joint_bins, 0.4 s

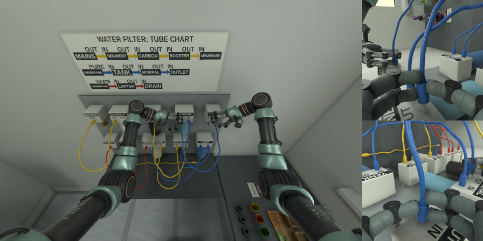R joints 42 16 82 64 -105 -71, 610 -175 427, 15 74 -66, -8 67 73, 6, tips 0 -12 130, 12 10 131, -12 11 132. L joints 41 -4 76 63 -100 -72, 598 0 427, 1 -90 -44, 10 44 -89, 5, tips 0 12 130, 12 -10 132, -12 -11 131. Torso joints 891. Base. Head 0 41. Camera 132 -1 862, 76 0 -65, 0 -100 0

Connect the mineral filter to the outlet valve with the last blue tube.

128 128 128 128 128 128 0 128 129 127 128 127 128 128 128 127 128 128 128 131 121 127 0 128 128 128 128 128 128 128 128 128 128 128 128 128 128 128
